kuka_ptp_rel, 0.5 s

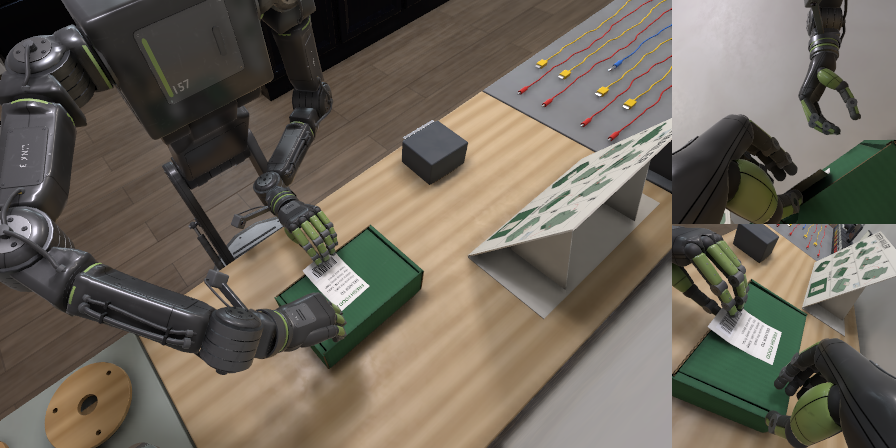R joints 80 29 -98 65 125 -59 -65, 534 -98 129, -9 1 -100, 3 100 1, 25, tips 15 27 124, 21 67 126, 4 67 125, -12 67 122, -27 69 109. L joints -5 10 -54 100 80 53 -85, 419 -3 111, 89 0 -46, -46 6 -88, 15, tips 14 -24 124, 21 -53 126, 4 -55 125, -13 -54 122, -28 -55 110. Torso joints 451. Base. Camera 819 -171 807, -52 28 -81, 60 80 -10

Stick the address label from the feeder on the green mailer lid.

R: PTP_REL {A1 -0.37, A2 1.94, A3 1.21, A4 -1.12, A5 0.22, A6 -2.26, A7 -2.40}
R: GRIP(25.0)
L: PTP_REL {A1 0.16, A2 -0.45, A3 0.77, A4 1.23, A5 1.15, A6 -1.09, A7 -1.91}
L: GRIP(0.0)
L: SET_thumb({thumb_x 1.5, thumb_y -19.8, thumb_z -3.2})
L: SET_index({index_x 0.0, index_y 5.4, index_z -2.6})
L: SET_middle({middle_x 0.0, middle_y 0.9, middle_z -1.0})
L: SET_ring({ring_x 0.0, ring_y 2.8, ring_z 0.1})
L: SET_little({little_x -0.1, little_y 2.0, little_z 0.1})
